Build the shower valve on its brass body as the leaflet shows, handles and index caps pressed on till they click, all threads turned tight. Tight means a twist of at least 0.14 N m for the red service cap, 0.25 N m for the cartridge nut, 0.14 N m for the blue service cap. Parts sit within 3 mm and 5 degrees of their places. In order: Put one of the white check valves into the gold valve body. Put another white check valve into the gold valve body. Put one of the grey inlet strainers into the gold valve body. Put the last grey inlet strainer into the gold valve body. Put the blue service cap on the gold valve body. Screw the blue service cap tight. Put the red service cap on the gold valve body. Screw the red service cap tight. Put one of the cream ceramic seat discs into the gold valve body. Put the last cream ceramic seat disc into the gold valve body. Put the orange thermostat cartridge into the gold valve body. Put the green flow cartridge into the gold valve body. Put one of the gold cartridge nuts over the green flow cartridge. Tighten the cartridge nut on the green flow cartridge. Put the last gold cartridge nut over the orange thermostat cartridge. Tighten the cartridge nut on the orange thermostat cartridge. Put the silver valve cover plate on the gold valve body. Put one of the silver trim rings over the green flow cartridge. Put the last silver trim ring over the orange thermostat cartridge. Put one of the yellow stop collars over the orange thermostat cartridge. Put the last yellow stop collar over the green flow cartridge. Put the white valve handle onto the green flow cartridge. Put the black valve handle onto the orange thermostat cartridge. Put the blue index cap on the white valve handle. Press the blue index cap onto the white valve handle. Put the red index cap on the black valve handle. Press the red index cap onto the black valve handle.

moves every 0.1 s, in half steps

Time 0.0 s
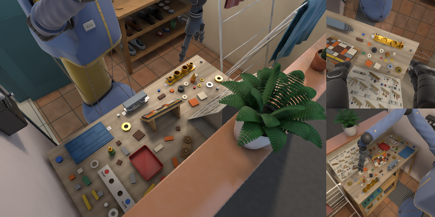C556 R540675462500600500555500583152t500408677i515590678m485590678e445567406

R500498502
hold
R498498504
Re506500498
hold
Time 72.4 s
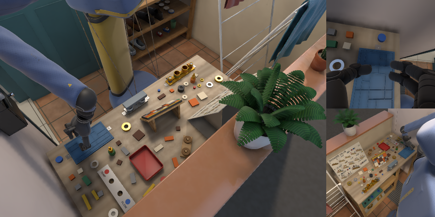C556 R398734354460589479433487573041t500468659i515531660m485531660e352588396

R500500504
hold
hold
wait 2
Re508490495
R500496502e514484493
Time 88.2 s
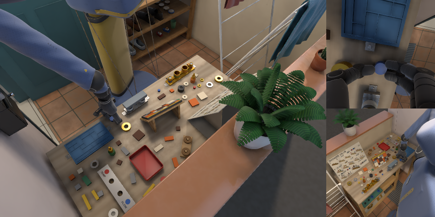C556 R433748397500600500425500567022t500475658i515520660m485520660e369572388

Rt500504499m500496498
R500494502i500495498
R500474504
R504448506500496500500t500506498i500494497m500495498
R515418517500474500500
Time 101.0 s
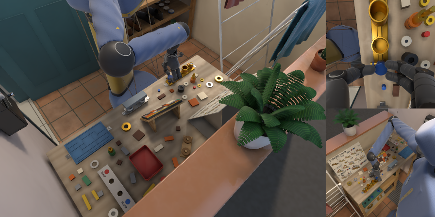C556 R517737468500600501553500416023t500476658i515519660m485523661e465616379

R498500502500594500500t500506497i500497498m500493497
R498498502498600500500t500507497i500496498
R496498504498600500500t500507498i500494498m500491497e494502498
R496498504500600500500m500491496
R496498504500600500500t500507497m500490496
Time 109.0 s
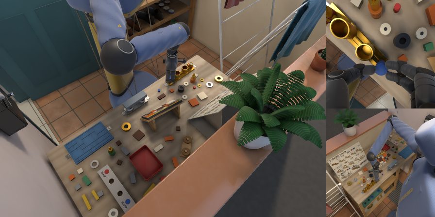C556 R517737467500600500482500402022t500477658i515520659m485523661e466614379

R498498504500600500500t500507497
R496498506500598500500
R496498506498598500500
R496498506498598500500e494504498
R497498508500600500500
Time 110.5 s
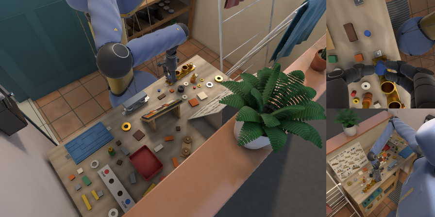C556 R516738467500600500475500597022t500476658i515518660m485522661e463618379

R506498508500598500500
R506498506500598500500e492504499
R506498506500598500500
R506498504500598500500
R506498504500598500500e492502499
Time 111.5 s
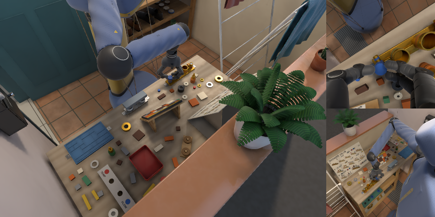C556 R516738468500600501600500502022t500476658i515518660m485522661e462621380

R502498502498598500500e490504497
R500498502500572498500
R500498502500536498500
hold
hold
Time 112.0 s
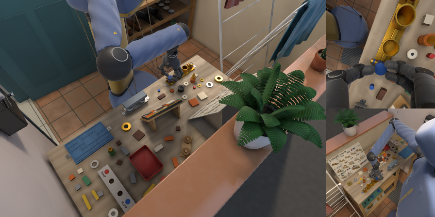C556 R516738468500600501588500452022t500476658i515518660m485522661e462622380

Rt500506498i500497499m500495498
Rt500503499i500499499m500497499
R498496502t500499500i500501500m500501500
R498494502t500498500i500502500m500502500e498486496
R500492502500494500500t500497500i500503500m500503500e504476496
R500492502500470500500t500496500i500504500m500505500e506472496
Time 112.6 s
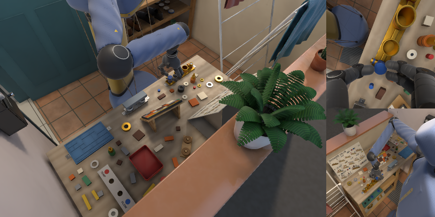C556 R516737467500600501590500456026t500473658i515521660m485524661e463619379

R498494502500444500500t500498500i500506500m500503499e502478496
R498496504500428500500
R498496502500414500500
R498496502500406500500e496494498
R498498502500404500500
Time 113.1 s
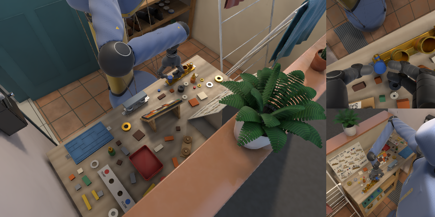C556 R516736467500600500596500528032t500472658i515526660m485526660e464616379

R500498502500404500500
R500498502500404500500e494492494
R500496502500404500500
R500496502500402500500
R498498502500402500500e492494495
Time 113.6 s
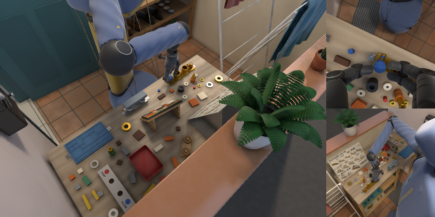C556 R517736467500600500538500592032t500472658i515526660m485526660e465615379

R498498502500404500500
R500498504500406500500t500504501i500499500m500498500
R500500504500432500500t500507501i500490500m500490500e494498496
R498504502500470500500m500489500
R498504502t500500499i500495500m500495500
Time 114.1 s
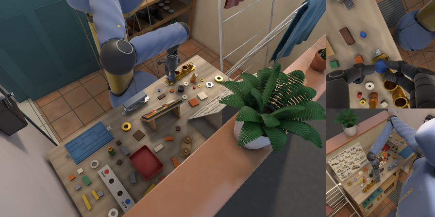C556 R517737467500600500481500598022t500475659i515521661m485519661e466614379

R498504504t500500499i500499499
R498504504500530500500t500505497i500495497m500497498
R498502502500568500500t500510496i500492496m500494496e486502495
R498502502500592500500t500512495i500490495m500492495
R496500504500600500500
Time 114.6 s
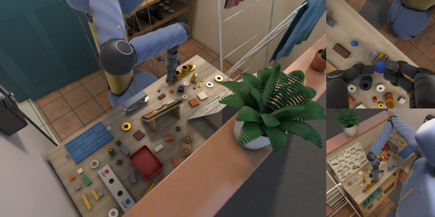C556 R517737467500600500530500595022t500475658i515521660m485518660e466615379

R496500506500602500500t500513495i500488495m500491496e488504497
R496502506500600500500
R496502506500600500500
R496502506500602500500
R497502508500602500500e490506499
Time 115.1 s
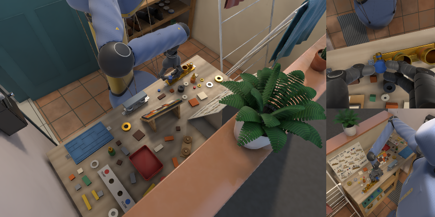C556 R517737467500600500594500535021t500475658i515520660m485517660e464617379

R497502508500600500500e492502499
R499502510500600500500e492506499
R499502510500580500500
R499502510500550500500
R501500512500526500500
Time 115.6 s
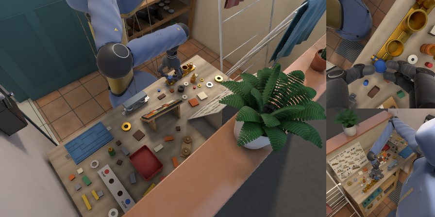C556 R516737466500600501596500471020t500476658i515521661m485517660e463617379

hold
Rt500508497i500491496m500494497
Rt500506498i500493497m500496498
Rt500503499i500495498m500497499
Rt500502499i500498499m500499499
Rt500499500i500501500m500501500
R501498512t500498500i500502500m500502500
Rt500496500i500503500m500503500
R501480512t500495500i500505500m500505500
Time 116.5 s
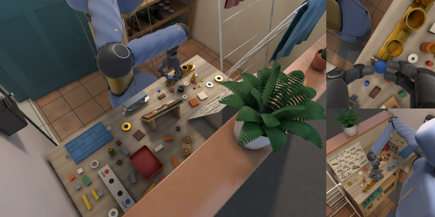C556 R516738466500600500595500469023t500476657i515523661m485520660e463617379

R501456512t500497501i500501500m500504500e504468496
R498418504500496500500t500490500i500507499m500510500e493440488
R499390484500488500500t500495500e471426484
R495386454500482500500
R493400424498478502500
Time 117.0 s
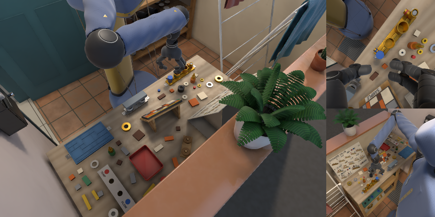C556 R516714461501600501598499479040t500467658i515530660m485530660e458603376

R493428396498474502500
R492458378498472502500
R492486372500474500500e375478492
R492500370498474500500
R492506370498474500500
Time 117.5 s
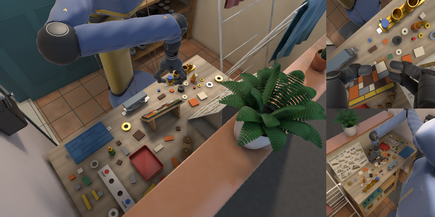C556 R514708428500600500600500504040t500468658i515531660m485530660e428595373

R490506368498472500500t500500501
R489506366498472498500
R490506370498474498500
R490506368496474498500
R490506370496472498500
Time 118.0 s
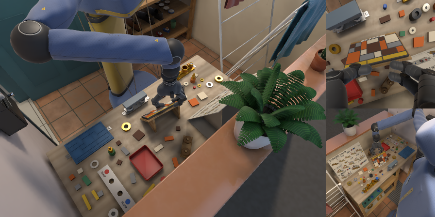C556 R512710392501600500596499529041t500467659i515531660m485530660e410595374

R492506370496472498500e474492502
R492506370496474498500
R492504368496474498500
R490506370498472498500
R490506370498472498500
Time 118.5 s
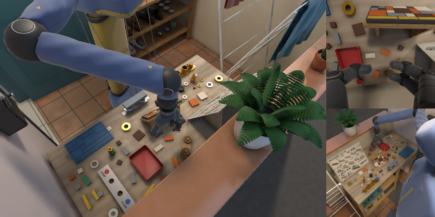C556 R510713356502600500585498553041t500467659i515531660m485530660e406594375

R492506370496474498500
R492510370496474498500
R492516372496472498500e546502491
R492536380496472498500
R495558390494474498500
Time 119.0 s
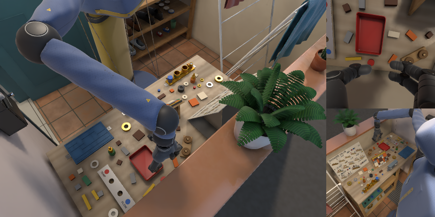C556 R508720323503600500569498572041t500467659i515531660m485530660e414595374

R495580416494476500500
R497588448496476498500
R499580478496484498500
R498562494
R500542504496498500500
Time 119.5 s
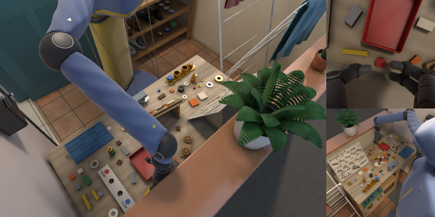C556 R507740312503600500558499581041t500467659i515531660m485530660e426602373

R500526506
R502514504
hold
hold
R498498504
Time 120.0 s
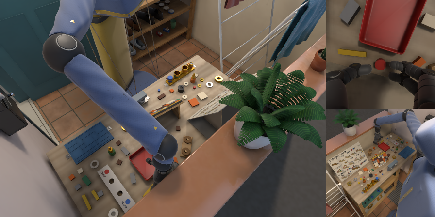C556 R507743312503600499558500582041t500467659i515531660m485530660e428604373

hold
R498496504
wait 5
R498494502
hold
hold
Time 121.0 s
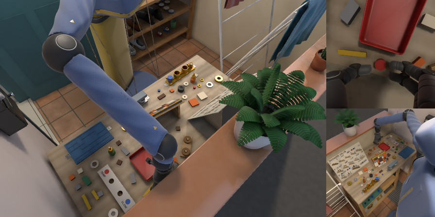C556 R507743312503600499558500582041t500467659i515531660m485530660e428604373

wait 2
R496498500
R494502498498502498500e512500499
R494506500e512504499
R498506502
R498508502
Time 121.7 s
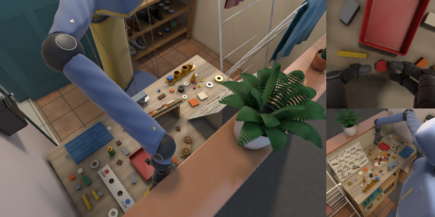C556 R506745311503600498559500581041t500467659i515531660m485530660e428604373

R500506502
R500506502
R498508504
R498508504
R498508502
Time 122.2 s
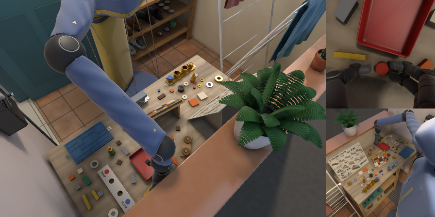C556 R507748311503600498559500581041t500467659i515531660m485530660e429605373

R500506502
R500506502
R500506502
R498496502
Ri500500501
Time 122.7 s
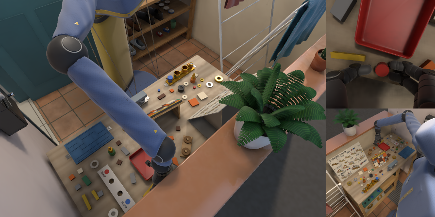C556 R507750311503600498559500581041t500467659i515531659m485530660e430606373

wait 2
Rt500501500
hold
Rt500502500i500499501m500499500
R500492502t500510500i500490501m500490501
R500488502t500512500i500488500m500488500
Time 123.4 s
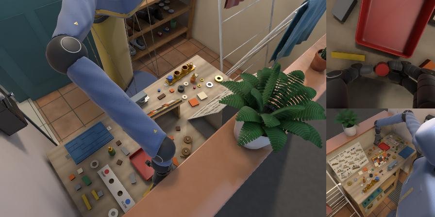C556 R507749311504600498559500581030t500473659i515526661m485526661e430606373

R498488504t500510500i500488500m500488500
Rt500496499i500499499m500499499
Rt500498498i500498498m500499498
R500496502t500501496i500497497m500498497
Rt500504497
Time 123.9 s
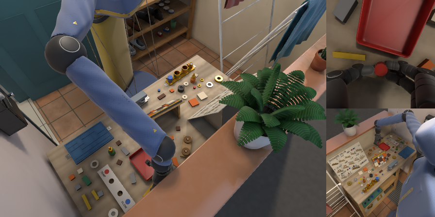C556 R507749311504600498559500581025t500474657i515521660m485521659e429605373

Rm500498499
Rt500505499i500496499m500496499
hold
hold
Ri500495498m500495499
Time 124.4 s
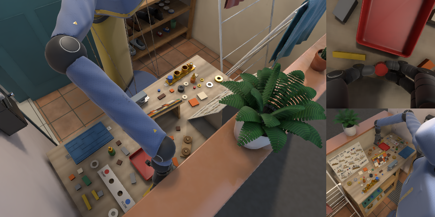C556 R507749311504600498559500581024t500475657i515522660m485521660e429605373

hold
R498478504
R498456504
R501420510500482500500
R501390520500460502500
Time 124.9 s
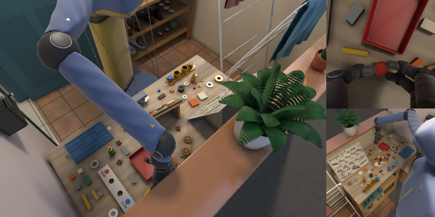C556 R507737312504600498551500586023t500475658i515521660m485521660e425602373

R509378546500440502500
R515388571500426502500
R522412597500418502500e470472502
R527440614502416502500e484480501
R532462628502418502500e494488500
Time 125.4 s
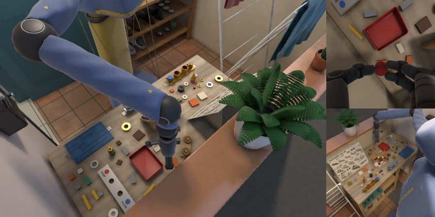C556 R512714334504600499485502599023t500475658i515521660m485521660e413593374

R533478632502418502500
R531484636502416502500
R531486636502416500500
R531486634502418500500
R531486634502418500500
